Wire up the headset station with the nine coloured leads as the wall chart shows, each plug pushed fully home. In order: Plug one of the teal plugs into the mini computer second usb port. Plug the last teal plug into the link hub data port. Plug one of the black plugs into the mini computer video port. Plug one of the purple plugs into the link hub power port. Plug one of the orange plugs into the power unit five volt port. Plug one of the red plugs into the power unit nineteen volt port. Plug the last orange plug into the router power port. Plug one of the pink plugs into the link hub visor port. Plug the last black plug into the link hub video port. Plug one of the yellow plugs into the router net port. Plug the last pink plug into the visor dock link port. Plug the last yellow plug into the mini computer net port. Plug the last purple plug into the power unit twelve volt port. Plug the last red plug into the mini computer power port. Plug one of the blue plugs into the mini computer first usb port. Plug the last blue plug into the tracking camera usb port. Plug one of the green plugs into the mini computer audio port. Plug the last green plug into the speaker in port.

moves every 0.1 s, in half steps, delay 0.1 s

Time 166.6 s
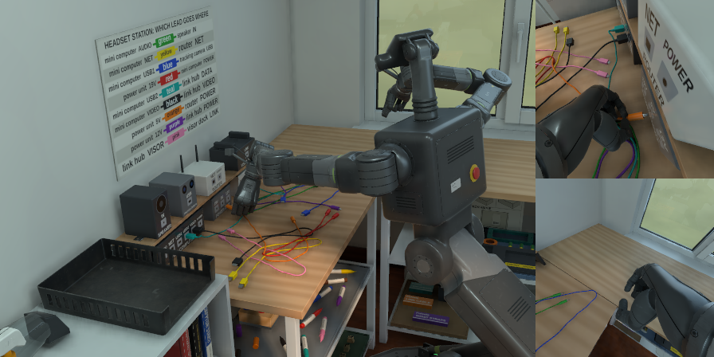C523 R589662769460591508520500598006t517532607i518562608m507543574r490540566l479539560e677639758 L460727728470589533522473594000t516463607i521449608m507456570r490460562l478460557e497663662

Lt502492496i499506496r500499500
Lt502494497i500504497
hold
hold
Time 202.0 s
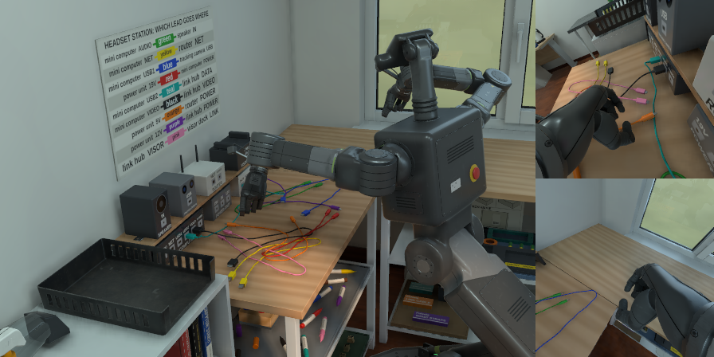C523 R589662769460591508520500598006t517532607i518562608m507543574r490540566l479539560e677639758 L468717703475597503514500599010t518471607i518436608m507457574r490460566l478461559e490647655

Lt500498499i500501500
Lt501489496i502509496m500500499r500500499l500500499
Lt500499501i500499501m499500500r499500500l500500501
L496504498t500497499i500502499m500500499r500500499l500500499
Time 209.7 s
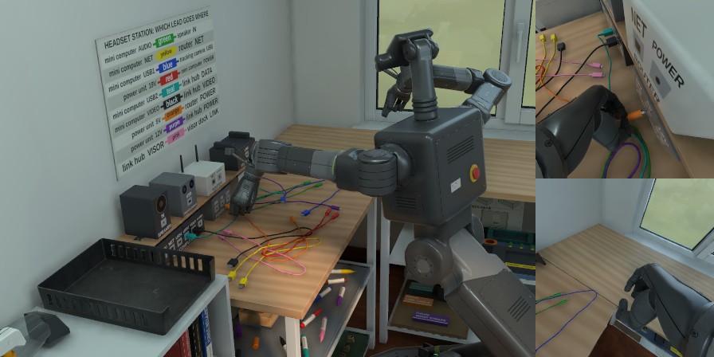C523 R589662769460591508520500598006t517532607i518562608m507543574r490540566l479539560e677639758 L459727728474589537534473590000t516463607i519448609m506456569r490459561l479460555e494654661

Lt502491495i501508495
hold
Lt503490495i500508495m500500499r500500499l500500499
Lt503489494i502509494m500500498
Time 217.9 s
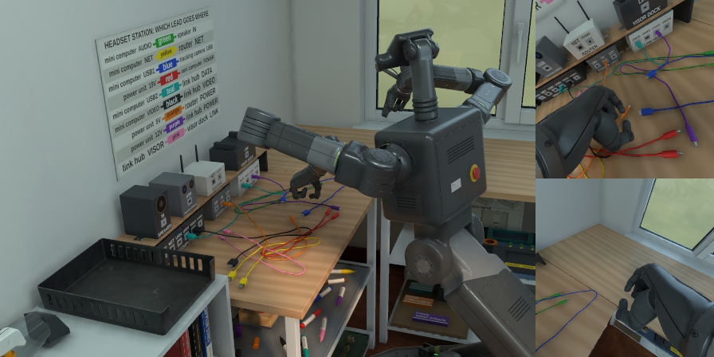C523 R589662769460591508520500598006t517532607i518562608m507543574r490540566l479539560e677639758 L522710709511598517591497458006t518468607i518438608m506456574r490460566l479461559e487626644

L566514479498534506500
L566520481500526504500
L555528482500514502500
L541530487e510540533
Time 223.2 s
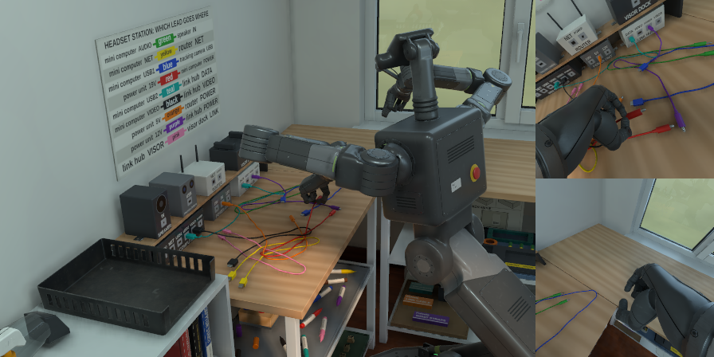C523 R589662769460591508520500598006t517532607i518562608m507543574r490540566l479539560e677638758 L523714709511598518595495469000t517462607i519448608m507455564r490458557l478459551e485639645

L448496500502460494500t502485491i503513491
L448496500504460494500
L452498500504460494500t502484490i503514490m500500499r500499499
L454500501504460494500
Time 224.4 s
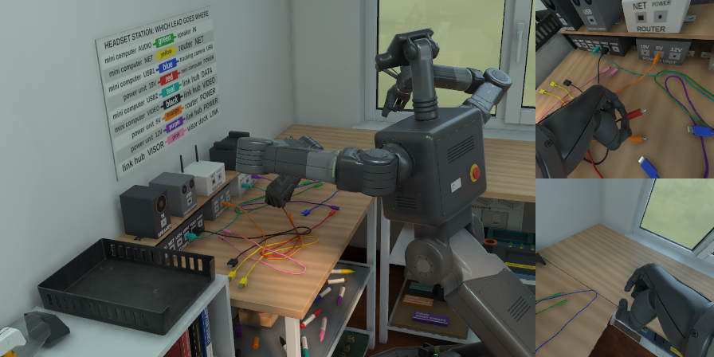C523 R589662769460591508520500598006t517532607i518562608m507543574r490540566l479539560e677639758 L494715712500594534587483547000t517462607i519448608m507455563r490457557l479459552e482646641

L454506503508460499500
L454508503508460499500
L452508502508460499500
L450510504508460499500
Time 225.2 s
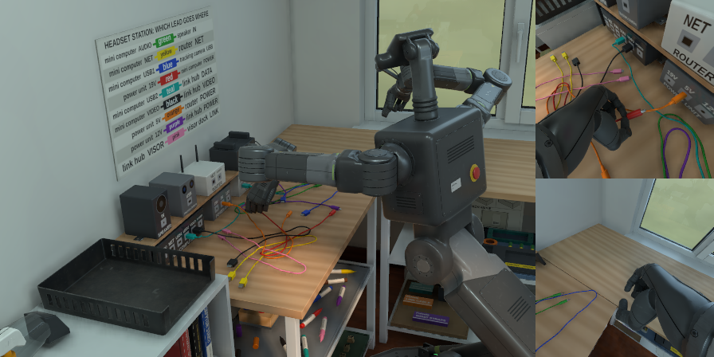C523 R589662769460591508520500598006t517532607i518562608m507543574r490540566l479539560e677639758 L473720715481590538549475584000t517462607i519448608m507455563r490457557l479459552e483653644

L429524511506472502500i503515490l500500499
L431526513504482502500t504481487i504518487
L443524512t504478484i505520484
L459520511t505475481i506522481
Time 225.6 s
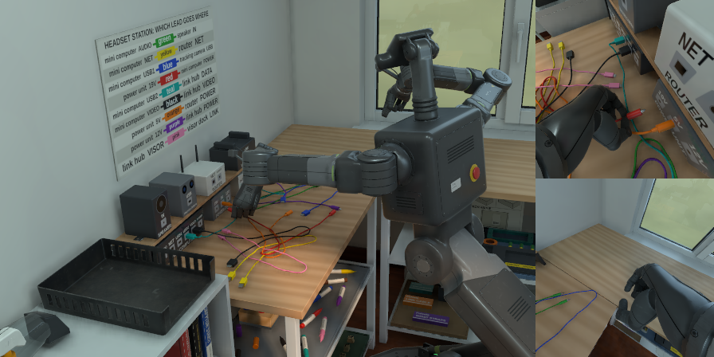C523 R589662769460591508520500598006t517532607i518562608m507543574r490540566l479539560e677639758 L459726717475589537536473589000t517462607i519448608m507456563r490457556l478459551e486657648

L475510506t505474480i506523480m500499499
L488502503t504477484i505520484r499499499l500499499
L496498500t503481488i504517488m500499498r499499498
Lt502484490i503514490
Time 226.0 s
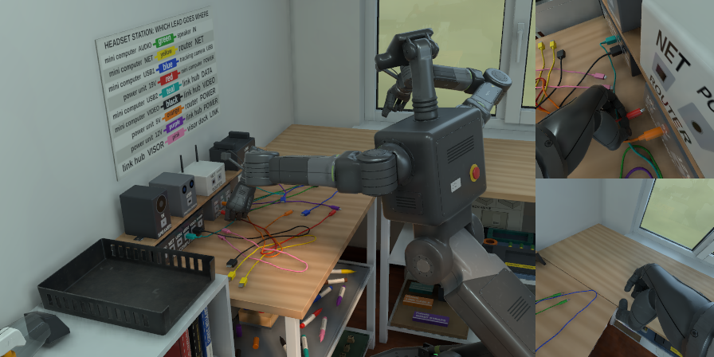C523 R589662769460591508520500598006t517532607i518562608m507543574r490540566l479539560e677639758 L456727718475589538536473589000t517462607i519448608m507455562r490456555l478458550e487658649

Lm499500500
Lt503484490m500500501r500501500l500500501
hold
hold
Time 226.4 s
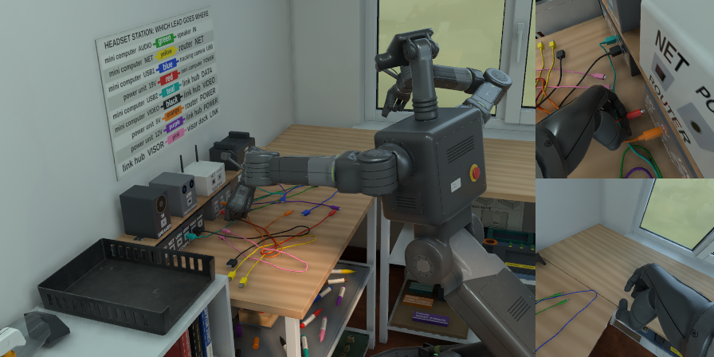C523 R589662769460591508520500598006t517532607i518562608m507543574r490540566l479539560e677639758 L456727719474589538536473589000t517462607i519448608m507454562r490457555l478458550e487658649

L498496496
L496496496
L494496496
hold
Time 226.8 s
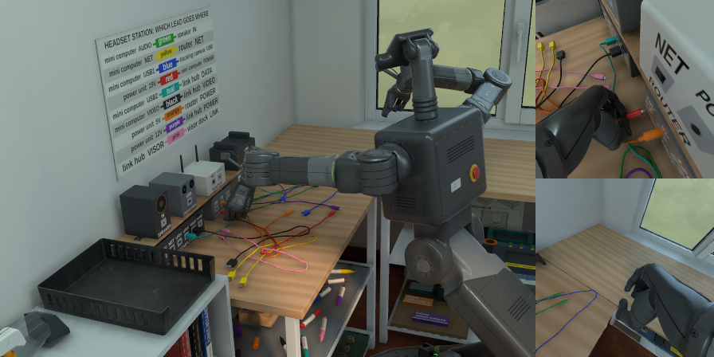C523 R589662769460591508520500598006t517532607i518562608m507543574r490540566l479539560e677639758 L455727718474589538536473589000t517462607i519448608m507454562r490457555l477458550e487658649

L494498498
hold
L496498498
hold
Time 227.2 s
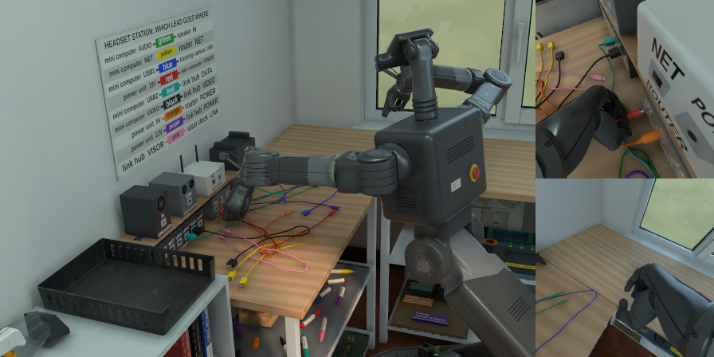C523 R589662769460591508520500598006t517532607i518562608m507543574r490540566l479539560e677639758 L454727718474589538536473589000t517462607i519448608m507454562r490457555l477458550e487658649

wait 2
L502496498
L504494498
L504494498
L504494496
L500496498
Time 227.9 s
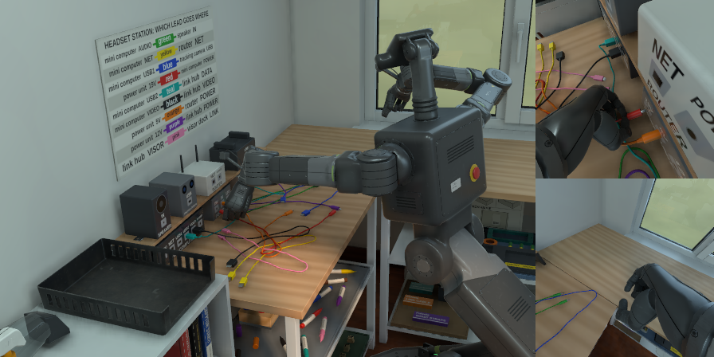C523 R589662769460591508520500598006t517532607i518562608m507543574r490540566l479539560e677639758 L455726718474589538536473589000t517462607i519448608m507454562r490457555l477458550e486657649

L498496498
hold
hold
hold
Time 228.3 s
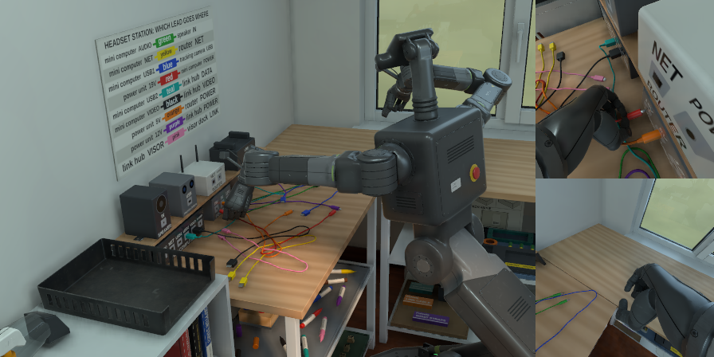C523 R589662769460591508520500598006t517532607i518562608m507543574r490540566l479539560e677639758 L455726718474589538536473589000t517462607i519448608m507454562r490457555l477458550e486657649

L498500500
hold
L496502500
L494500500
L492498501
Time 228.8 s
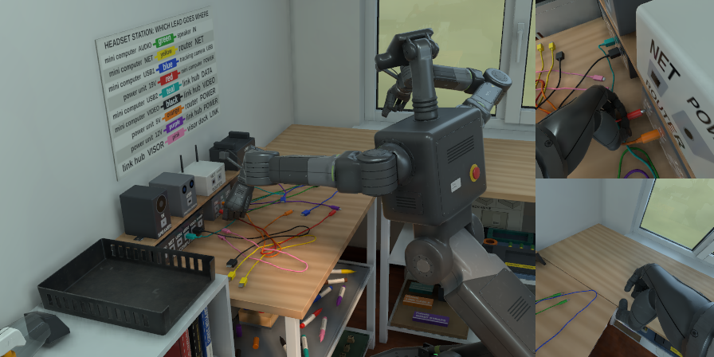C523 R589662769460591508520500598006t517532607i518562608m507543574r490540566l479539560e677639758 L454727718474589538536473589000t517462607i519448608m507454562r490457555l477458550e487658649

L492496501
L490496501t504481487i504518487r500500501
L488496501t504478484i504520484
L494492502t504480487i504519486m500501501l501501501
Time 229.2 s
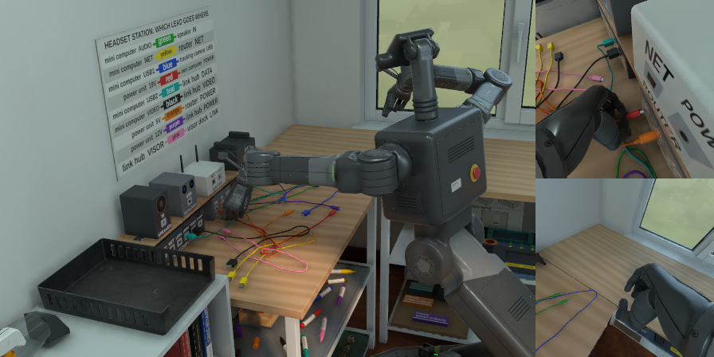C523 R589662769460591508520500598006t517532607i518562608m507543574r490540566l479539560e677638758 L453727719475589538537473589000t516461607i519447608m507454562r490457556l477458551e487658650

L498484500500498500500r500500501
L500476502t505480486i505520485m500501502l501501501
L498474502502498500500r500501501l501500501
L498474502502498502500t505479485i505520484m500500502r500501501l501500501
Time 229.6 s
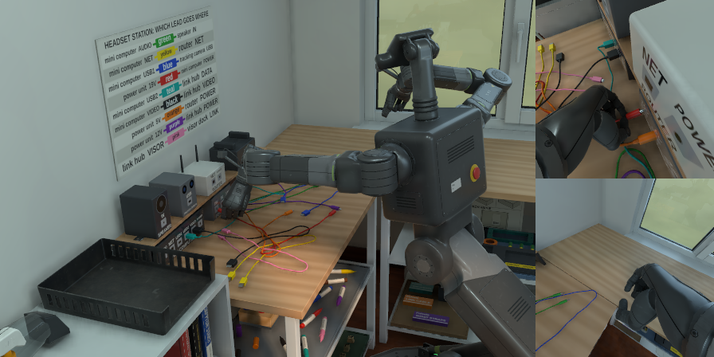C523 R589662769460591508520500598006t517532607i518562608m507543574r490540566l479539560e677639758 L453725719475589537536473589000t515461607i519447608m507456564r490457557l478459552e487657650

L496476500502496502500t505478484i505521483
L494480500
Lt506477483i506523482
Lt506476482i506523480
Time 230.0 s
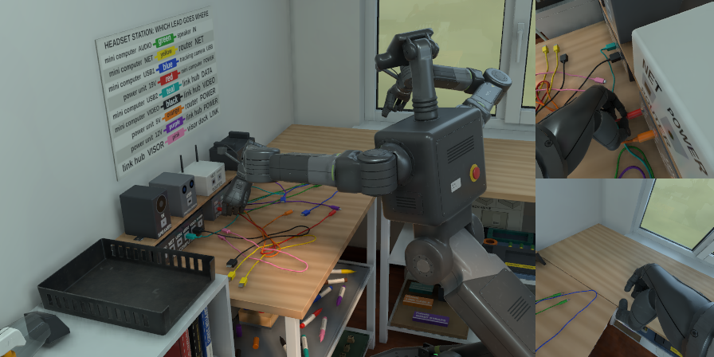C523 R589662769460591508520500598006t517532607i518562608m507543574r490540566l479539560e677639758 L453722719474589537534473590000t515461607i519447609m507455565r490458558l479459552e487655650

L496490500
Lt506475481i506524479
hold
Lt506474480i506525478m500500499
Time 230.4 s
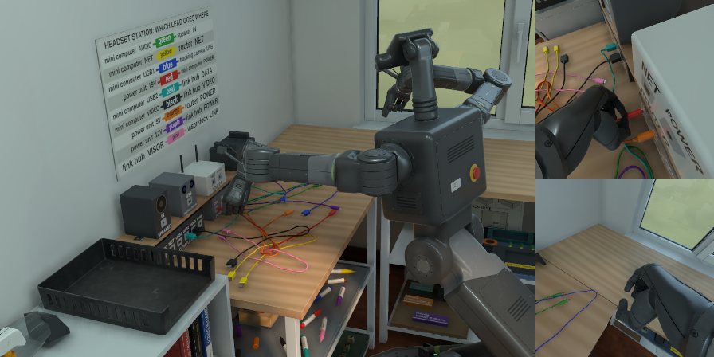C523 R589662769460591508520500598006t517532607i518562608m507543574r490540566l479539560e677639758 L453722719474589537534473590000t516461607i519447609m507455565r490458558l479459552e487655650

hold
Lt507474479i507526477r500499499
L494492500t507473478i507526476
L490492499t507473477i507527475l500500499
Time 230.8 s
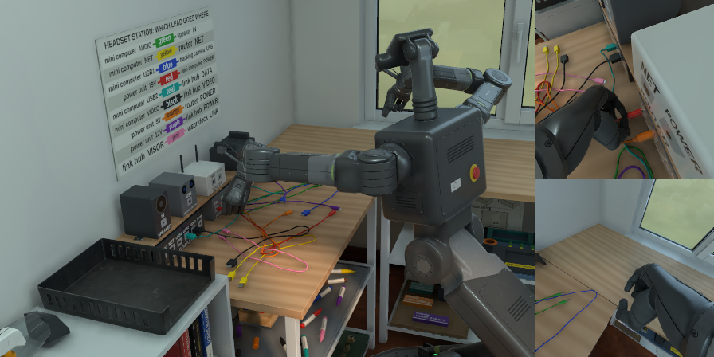C523 R589662769460591508520500598006t517532607i518562608m507543574r490540566l479539560e677639758 L453722719474589537534473590000t516460607i519446610m507455564r490458558l479459552e487655650

L486492501502500504500
L484492503503498508500t507472476i507528474m500500499
L484492503505496508500
Lt508471475i508528473r500500499
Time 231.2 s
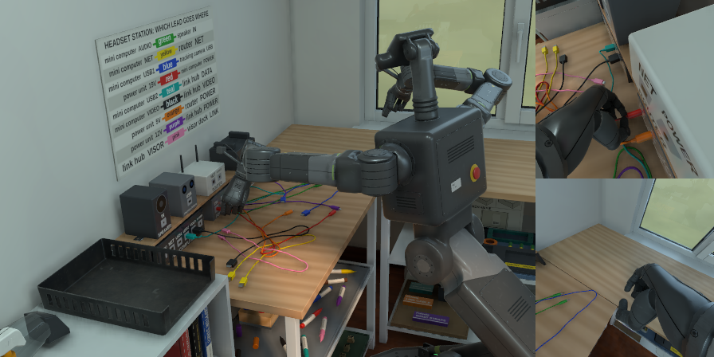C523 R589662769460591508520500598006t517532607i518562608m507543574r490540566l479539560e677639758 L452722720473589537535473590000t515460607i519446610m507455564r490457557l478459551e487656651

Li508529472
hold
hold
L494494498500500502500
L502496496500500500500
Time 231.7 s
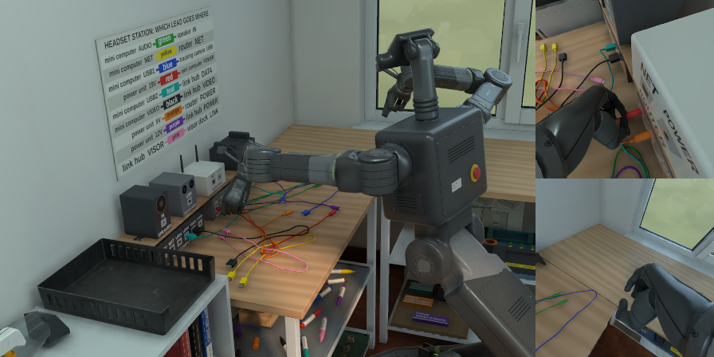C523 R589662769460591508521500598006t517532607i518562608m507543574r490540566l479539560e677638758 L452722720471588538534472590000t515459607i518445610m507455563r490457556l478459551e487656651

Lt506479483i506523480m500500502r500501502l500500501
L502496496t503495495i502507492m499500506r500501504l500501503
Lt502507499i499494498m499499508r500501506l500501505
L502494498502500500500t502509500i499491499m499501508r500501504
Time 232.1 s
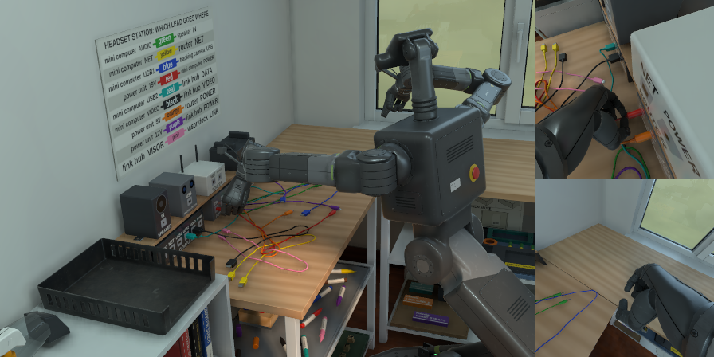C523 R589662769460591508520500598006t517532607i518562608m507543574r490540566l479539560e677638758 L452722720472588538534473590000t516461607i519445609m506456567r490458559l478459553e487656650

L502496498t502509500i499491500
Lt500505500i499495500m500501503r500500502l500500502
Lt500501500i500499500r500500502
L500498498i500501500r500500502
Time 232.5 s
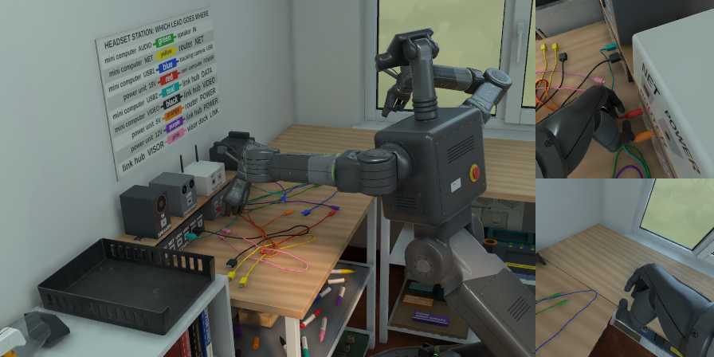C523 R589662769460591508520500598006t517532607i518562608m507543574r490540566l479539560e677639758 L453722720472588538534472590007t518469606i518437608m506457574r490459563l478460557e487656650

L504490496t500499500r500500502l501500501
L508480495l501500501
L519466489
L527460486r500501501l500501501
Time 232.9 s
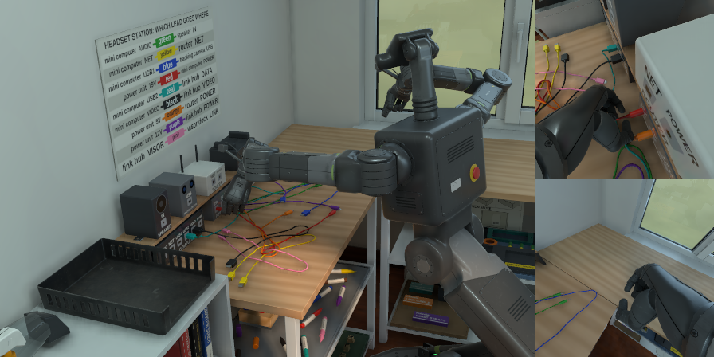C523 R589662769460591508520500598006t517532607i518562608m507543574r490540566l479539560e677639758 L455719719472588538534472590006t518468606i518437608m506457574r490459565l479460558e486654649

L531464484498508500500
L533472484496520500500
L533480486494532498500t500501500
L531484490494538498500e486476475
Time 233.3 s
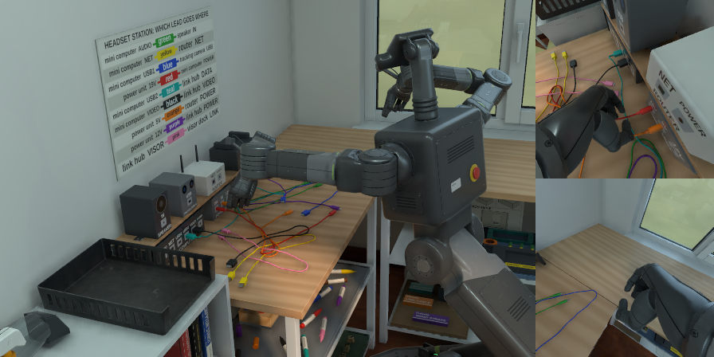C523 R589662769460591508520500598006t517532607i518562608m507543574r490540566l479539560e677639758 L461713717477589539544474586006t518468606i518437608m506457574r490460566l478461559e483650644

L527488492492542499500
L525488492492542499500
L525490494492542499500
L525492494494542500500
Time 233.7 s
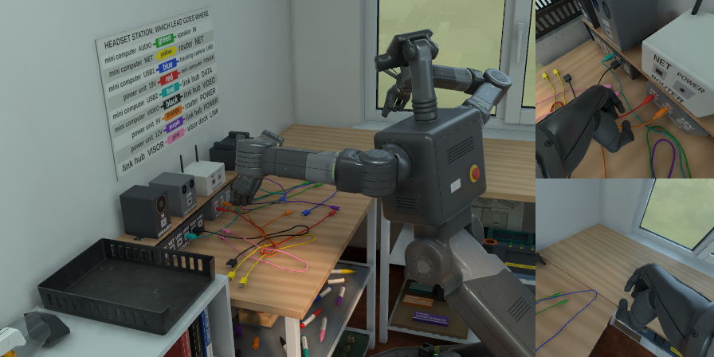C523 R589662769460591508520500598006t517532607i518562608m507543574r490540566l479539560e677639758 L466712716487591540564477573007t518469606i518437608m506457574r490460566l478461559e482646640

L522494496494542502500
L520492496494542502500
L520494498492542501500
L522494496492542501500
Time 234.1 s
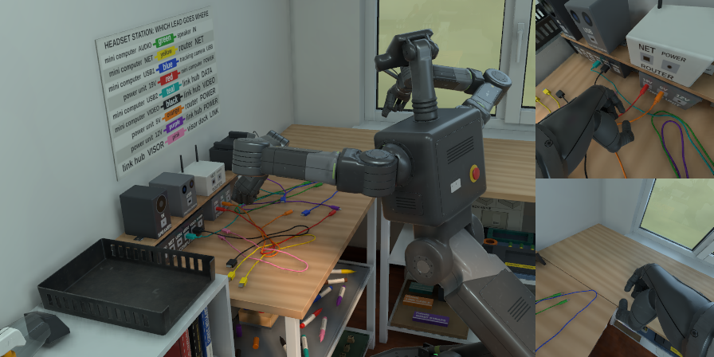C523 R589662769460591508520500598006t517532607i518562608m507543574r490540566l479539560e677639758 L472711715499593537584481550007t518469606i518437608m506457574r490460566l478461559e480644635

L520496498494542504500
L520494498494542504500
L520496498494542504500
L520496498496542504500
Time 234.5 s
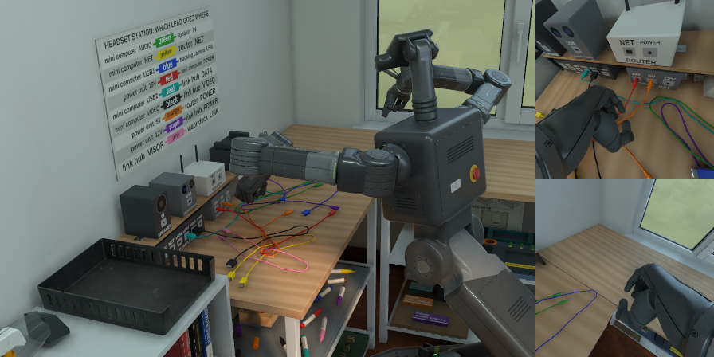C523 R589662769460591508520500598006t517532607i518562608m507543574r490540566l479539560e677639758 L476710715507595531596485524007t518469606i518437608m506457574r490460566l478461559e479642632

L520498498496542504500
L520498498496542506500
L520498498496542506500
L520498498496540506500
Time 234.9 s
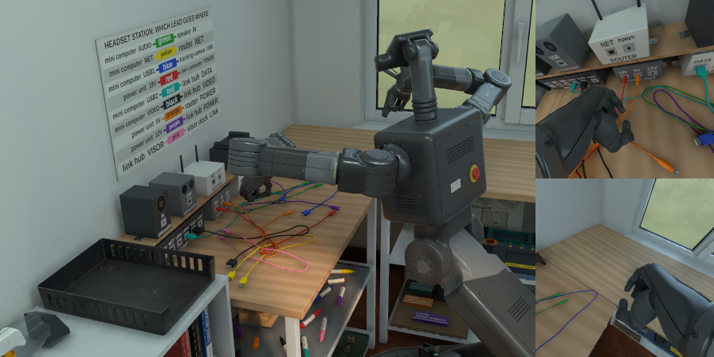C523 R589662769460591508520500598006t517532607i518562608m507543574r490540566l479539560e677639758 L480710715512596525599489496007t518469606i518437608m506457574r490460566l478461559e478641628

L520498499496540506500
L522498500498542506500
L522500500498542506500
L522500500498542506500e499492488
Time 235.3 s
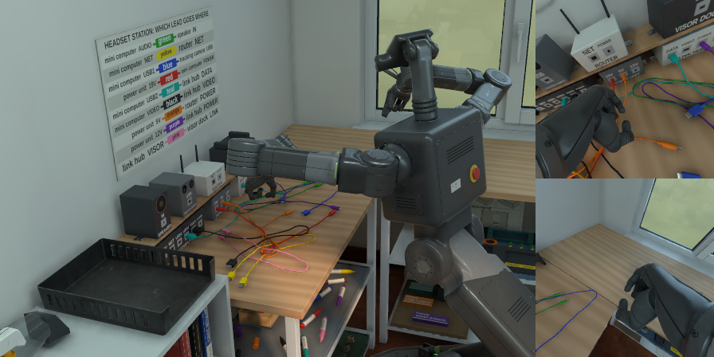C523 R589662769460591508520500598006t517532607i518562608m507543574r490540566l479539560e677639758 L485710715514597519595493469007t518469606i518437608m506457574r490460566l478461559e477640625

L524502500497540508500e499492490
L526502500499540508500e499494490
L528506500500540506500
L528506502500542506500
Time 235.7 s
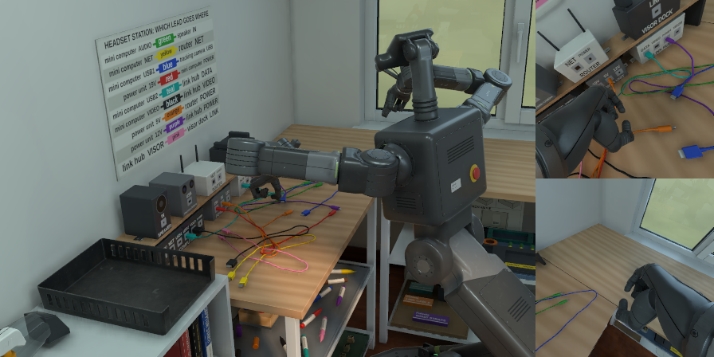C523 R589662769460591508520500598006t517532607i518562608m507543574r490540566l479539560e677639758 L490711715514598514583496444007t518469606i518437608m506457574r490460566l478461559e477639623

L528508502502538506500
L526512502502534506500
L526520500502522504500
L524526500
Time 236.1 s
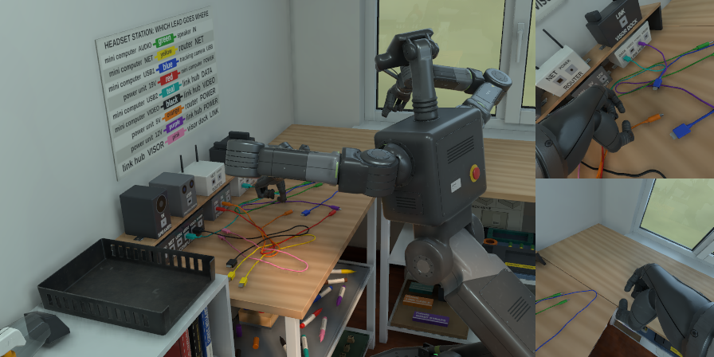C523 R589662769460591508520500598006t517532607i518562608m507543574r490540566l479539560e677639758 L494714716512599511568499427007t518469606i518437608m506457574r490460566l478461559e477640622

L518522499500502500500
hold
hold
hold
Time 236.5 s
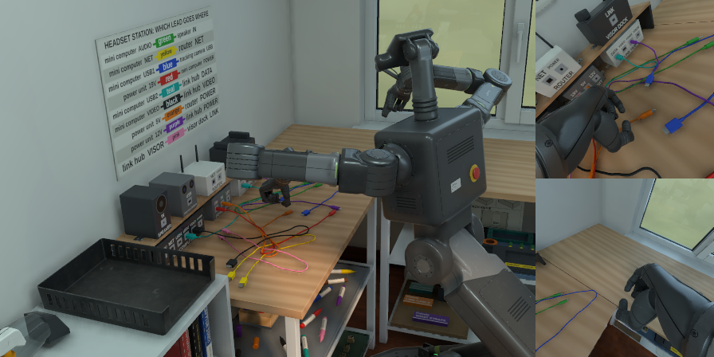C523 R589662769460591508520500598006t517532607i518562608m507543574r490540566l479539560e677639758 L497717716512599511567500425007t518469606i518437608m506457574r490460566l478461559e477643624

L504510504500502500500
L509522511
L511536515502506500500
L507538513502506498500
L505536508
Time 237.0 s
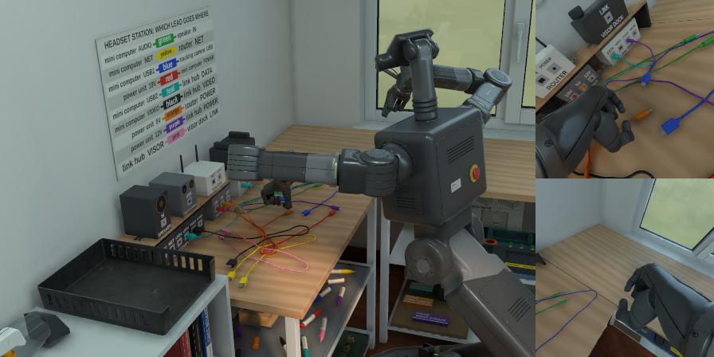C523 R589662769460591508520500598006t517532607i518562608m507543574r490540566l479539560e677639758 L499722719513599511565500424007t518469606i518437608m506457574r490460566l478461559e477647627

L504526504502502500500
L506520502
L506518500
L504514500
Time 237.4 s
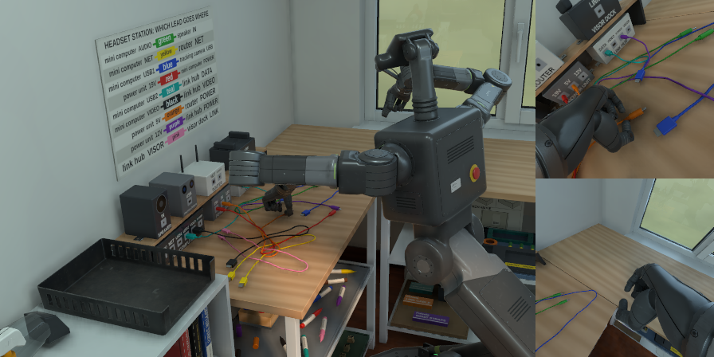C523 R589662769460591508520500598006t517532607i518562608m507543574r490540566l479539560e677639758 L500728720513599511563500423007t518469606i518437608m506457574r490460566l478461559e478651629

L500508500
hold
L500500498
hold
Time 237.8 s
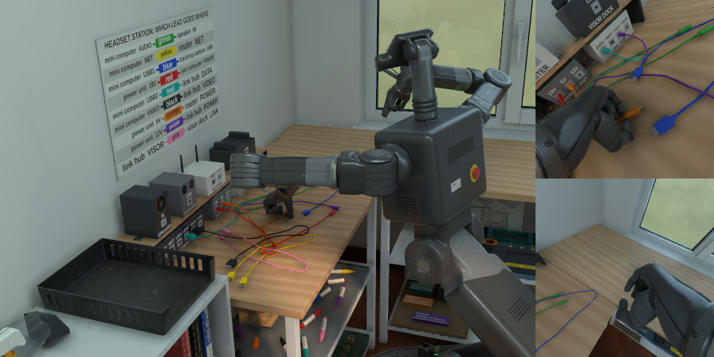C523 R589662769460591508520500598006t517532607i518562608m507543574r490540566l479539560e677639758 L500730720513599511563500423007t518469606i518437608m506457574r490460566l478461559e478652629

Lt500495500i501505500
hold
Li501505500
Li500505500
Lt500499500i500505500
